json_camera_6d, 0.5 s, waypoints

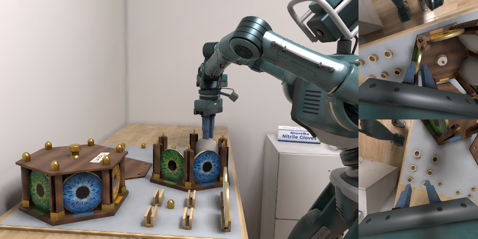R 124 -52 1343, -1 99 16, -91 6 -41, 36. L 96 52 1174, -1 99 16, -58 13 -80, 17. Base. Camera 373, 1 -99 -17
{"right": {"position": [0.124, -0.052, 1.343], "rotation": [0.411, 0.149, -0.899, -0.912, 0.059, -0.407], "gripper": 0.036}, "left": {"position": [0.096, 0.052, 1.174], "rotation": [0.814, 0.104, -0.572, -0.581, 0.127, -0.804], "gripper": 0.017}, "base": [0.000, 0.000, 0.000]}

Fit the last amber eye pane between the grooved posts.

{"right": {"position": [0.124, -0.053, 1.343], "rotation": [0.411, 0.150, -0.899, -0.912, 0.059, -0.407], "gripper": 0.036}, "left": {"position": [0.098, 0.034, 1.084], "rotation": [0.664, 0.129, -0.736, -0.747, 0.098, -0.657], "gripper": 0.026}, "base": [0.000, 0.000, 0.000]}
